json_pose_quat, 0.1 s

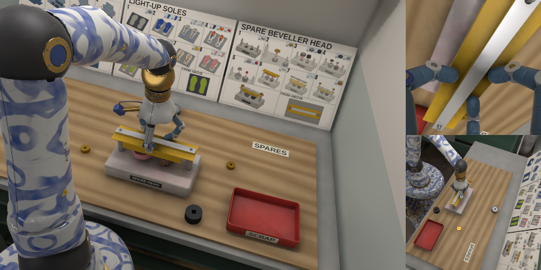R 433 -37 122, 0 0 -100, 100 0 0, 41, tips 0 -29 132, 25 14 132, -25 14 132. Base. Camera -146 -237 721, 73 10 -67, 25 -96 13
{"arm": {"position": [0.433, -0.037, 0.122], "rotation": [0.002, 0.706, 0.708, 0.001], "gripper": 0.041, "thumb": [0.000, -0.029, 0.132], "index": [0.025, 0.014, 0.132], "middle": [-0.025, 0.014, 0.132]}, "base": [0.000, 0.000, 0.000]}

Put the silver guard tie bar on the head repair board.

{"arm": {"position": [0.433, -0.037, 0.121], "gripper": 0.038, "thumb": [0.000, -0.025, 0.133], "index": [0.023, 0.013, 0.133], "middle": [-0.023, 0.013, 0.133]}}
